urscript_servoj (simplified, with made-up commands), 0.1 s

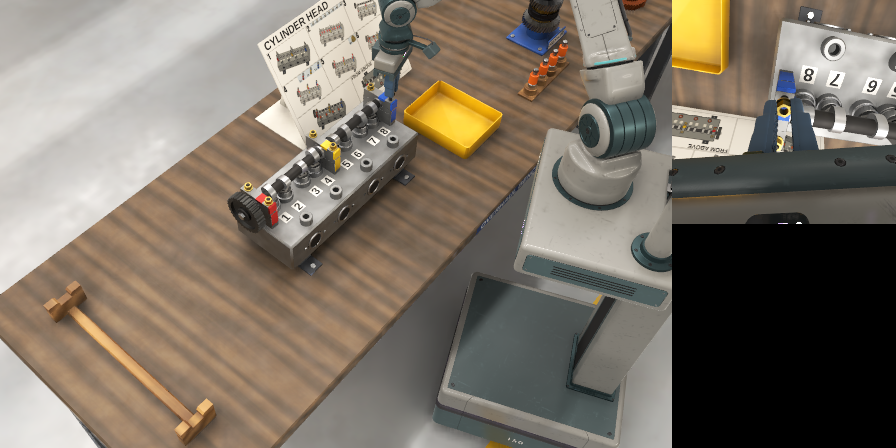R joints 54 41 59 109 -43 56 -149, 526 -93 218, -1 -1 -100, 11 99 -1, 12. Torso joints 595. Base. Camera 246 1096 1312, 20 -57 -80, -94 -33 0
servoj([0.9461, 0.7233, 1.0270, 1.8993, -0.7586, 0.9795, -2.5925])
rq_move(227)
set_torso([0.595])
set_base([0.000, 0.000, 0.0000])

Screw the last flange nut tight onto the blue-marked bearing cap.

servoj([0.9395, 0.7301, 1.0177, 1.9018, -0.7669, 0.9700, -2.5868])
rq_move(241)
set_base([0.000, 0.000, 0.0005])
